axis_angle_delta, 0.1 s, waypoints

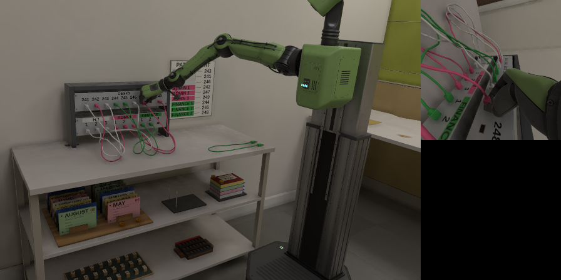R 454 -768 964, 0 -76 -65, 100 -3 4, 3, tips 17 34 124, 16 58 125, 7 45 63, -10 43 55. Base. Camera 1287 893 1352, -58 -76 -30, -80 59 7

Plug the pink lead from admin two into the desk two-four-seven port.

position: -0.3 -1.1 0.2; rotation: 0.08 0.62 -0.78 1.4; gripper: 0.0; thumb: 0.3 3.4 -1.8; index: 0.7 -3.3 -1.8; middle: 0.0 0.0 0.0; ring: 0.0 0.0 0.0
